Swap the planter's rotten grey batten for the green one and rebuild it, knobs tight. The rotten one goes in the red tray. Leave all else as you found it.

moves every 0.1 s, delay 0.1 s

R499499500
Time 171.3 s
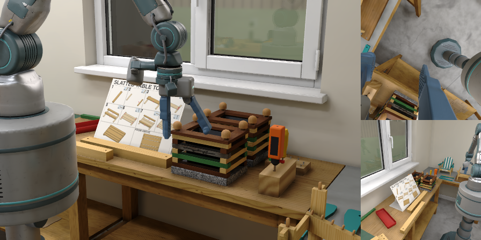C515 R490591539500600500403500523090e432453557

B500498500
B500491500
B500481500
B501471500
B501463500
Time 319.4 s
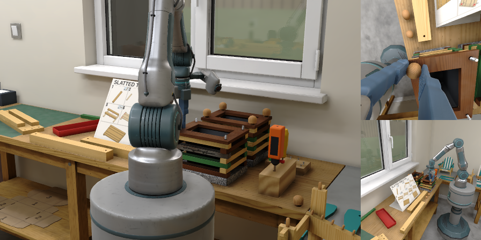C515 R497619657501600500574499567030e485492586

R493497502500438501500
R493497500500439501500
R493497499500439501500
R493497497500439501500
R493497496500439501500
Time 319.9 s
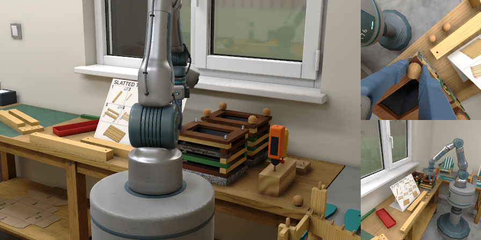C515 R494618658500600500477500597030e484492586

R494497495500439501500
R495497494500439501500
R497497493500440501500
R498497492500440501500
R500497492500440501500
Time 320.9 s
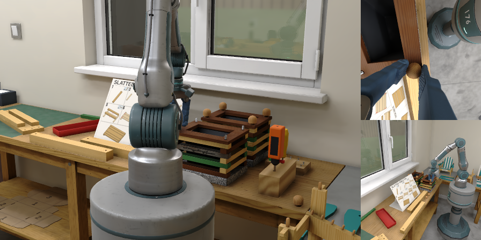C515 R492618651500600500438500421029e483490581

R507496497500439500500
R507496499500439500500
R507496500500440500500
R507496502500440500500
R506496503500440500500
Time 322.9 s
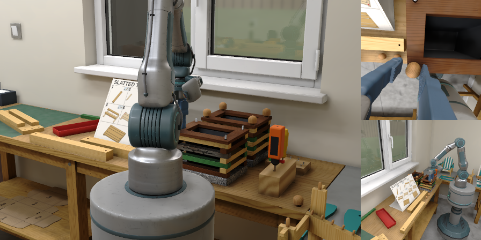C515 R497618650500600500542500409043e484490581

R490499497500559500500
R490499499500559500500
R490499501500559500500
R491499503500559500500
R492499505500559500500
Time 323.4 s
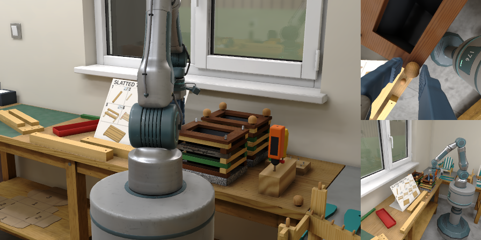C515 R492618650500600500452500412043e483490581

R494499507500559500500
R495499508501559500500
R497499509501559500500
R499499508501559500500
R501499509500559500500
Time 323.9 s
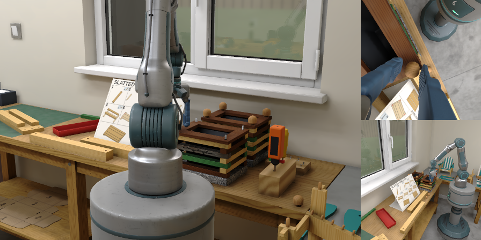C515 R490618654500600500400500498043e483491584

R503498508500559500500
R505499508500559499500
R507499506501558499500
R508499505501558499500
R509498503501559499500
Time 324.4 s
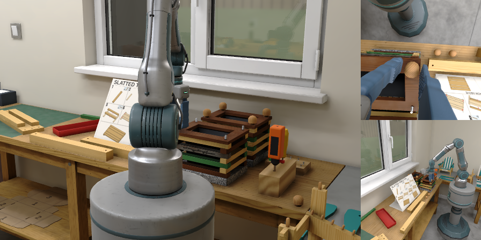C515 R492618658500600500456500590043e484492587

R509499500500559499500
R509499498500559499500
R508499496500551500500
R505498495500538500500
R502499495500523499476
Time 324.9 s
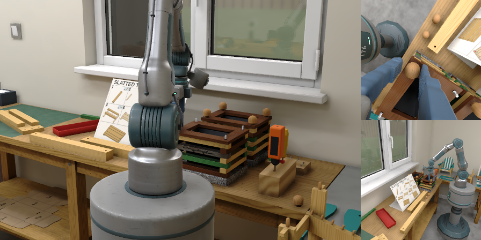C515 R496618658499600500541500591043e485492586

R500499497500510499500
hold
hold
hold
hold
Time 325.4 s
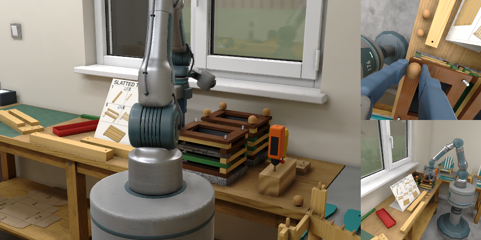C515 R497618657500600500553500585030e485492586

R498498499500487500500
R496498500500464500500
R493498500500446500500
R492498499500440501500
R492497498500439501500
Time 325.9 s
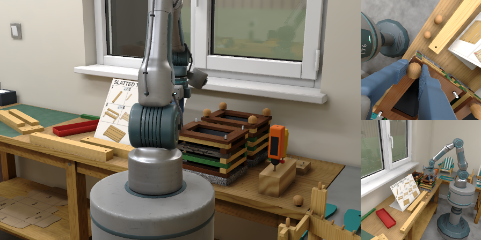C515 R494618658501600500492500600030e484492586

R493497496500439501500
R494497495500439501500
R495497494499439501500
R496497493500439501500
R498497492500439501500
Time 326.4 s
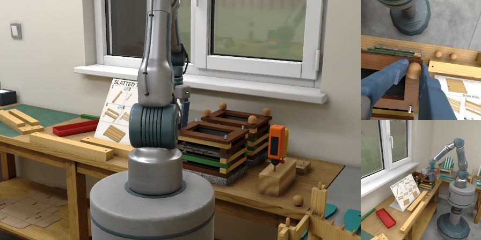C515 R491618656500600500413500550030e483491584

R500497492500439500500
R501497492500439500500
R503497492500439500500
R504497493499439500500
R505496494499439500500
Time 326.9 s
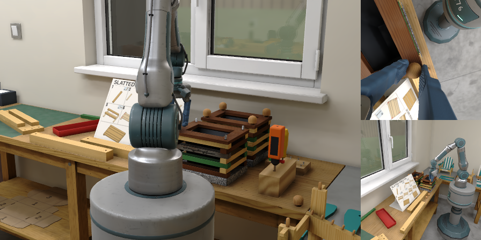C515 R491618652500600501415500447030e483490581

R506496495499439500500
R507496497500438500500
R508496499500438500500
R508496500500439500500
R507496502500439500500
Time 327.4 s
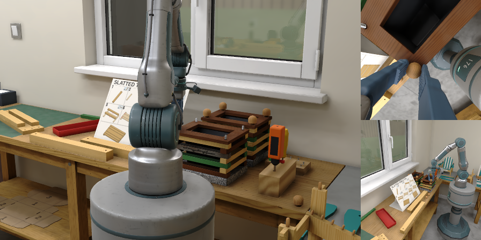C515 R495618650499600500507500400030e484490581

R506498503500439500500
R506499504500439500500
R504499504500452500500
R502499502501475499500
R500499500501493499500
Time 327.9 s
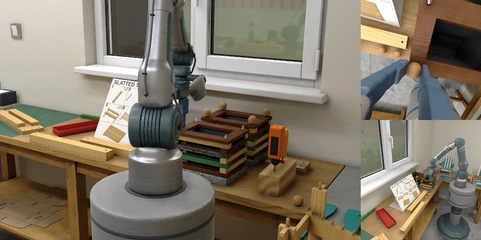C515 R498617652500600499586500449030e485490582

hold
hold
R500486499
R498474500500502500500
R490473504500515500500
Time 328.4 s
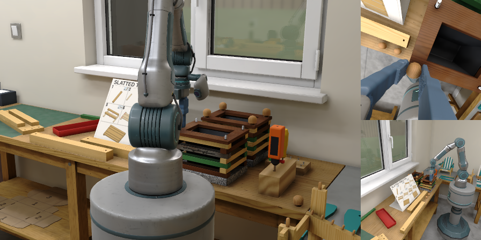C515 R498614652500600500587500450030e484489579

R480483509500529500500
R473493515500540500500
R470498516500544501500
R469503516500547501500
R469507515500547501500
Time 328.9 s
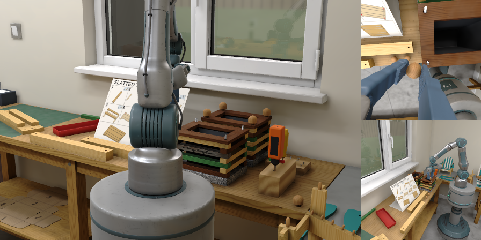C515 R487608659501600499544499410030e481490582

R468515515501547500500
R468523515501547500500
R469527516501547501500
R470528516501547501500
R469528516501548501500
